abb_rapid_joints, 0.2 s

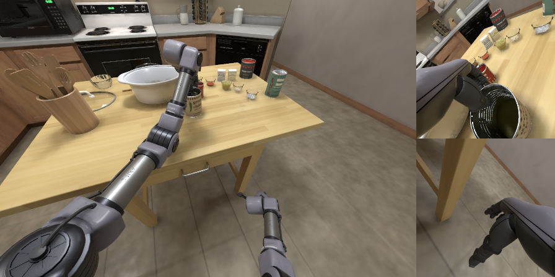R joints 52 -23 10 137 34 -136, 615 95 353, 0 0 -100, 100 0 0, 96, tips 15 -12 123, 26 105 124, 5 106 125, -16 106 122, -40 102 103. L joints 70 34 65 7 -99 10, 606 609 860, 4 2 -100, -82 -57 -5, 18, tips 15 -30 124, 22 -64 125, 5 -64 126, -12 -64 122, -32 -65 109. Torso joints 161. Base. Head 48 46. Camera 214 60 1196, 46 52 -72, 74 -67 0
T_ROB_R: MoveAbsJ [51.7,-23.3,10.1,136.6,33.9,-135.7], vmax, fine, tool0;
T_ROB_R: g_MoveTo 96.0;
T_ROB_R: Set_thumb [15.0,-12.0,123.1];
T_ROB_R: Set_index [25.9,105.4,124.4];
T_ROB_R: Set_middle [5.0,106.3,125.3];
T_ROB_R: Set_ring [-16.1,106.2,121.7];
T_ROB_R: Set_little [-39.7,102.0,103.2];
T_ROB_L: MoveAbsJ [70.3,33.8,65.3,6.9,-98.7,10.2], vmax, fine, tool0;
T_ROB_L: g_MoveTo 18.4;
T_ROB_L: Set_thumb [14.6,-30.2,124.1];
T_ROB_L: Set_index [21.9,-63.6,125.4];
T_ROB_L: Set_middle [5.0,-63.8,125.7];
T_ROB_L: Set_ring [-12.3,-63.7,121.7];
T_ROB_L: Set_little [-31.8,-64.8,109.3];
Set_torso [161.1];
Set_base [0.0,0.0,0.0];
Set_head [48.1,46.1];

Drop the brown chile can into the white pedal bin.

T_ROB_R: MoveAbsJ [51.8,-23.3,9.9,136.6,33.9,-135.6], vmax, fine, tool0;
T_ROB_L: MoveAbsJ [73.2,32.8,59.5,5.7,-99.2,8.9], vmax, fine, tool0;
T_ROB_L: g_MoveTo 9.5;
T_ROB_L: Set_thumb [14.6,-34.2,124.1];
T_ROB_L: Set_index [21.9,-58.4,125.4];
T_ROB_L: Set_middle [5.0,-57.6,125.2];
T_ROB_L: Set_ring [-12.3,-58.7,121.7];
T_ROB_L: Set_little [-30.8,-59.9,109.3];
Set_base [0.0,-0.1,0.0];
